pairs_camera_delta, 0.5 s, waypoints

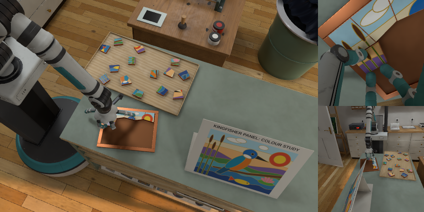R -238 74 1154, -5 44 90, -6 90 -44, 32, tips 0 -23 147, 112 -36 129, 14 19 148, -15 20 148, -112 -36 129. Base. Camera 1113, 4 -43 -90

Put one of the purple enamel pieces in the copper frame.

position x=-3 y=-1 z=-1 grip=+12 thumb thumb_x=+0 thumb_y=-7 thumb_z=-2 index index_x=+0 index_y=+0 index_z=+0 middle middle_x=+4 middle_y=+5 middle_z=+0 ring ring_x=-3 ring_y=+5 ring_z=-1 | base forward=+0 left=+0 turn_left=+0.0
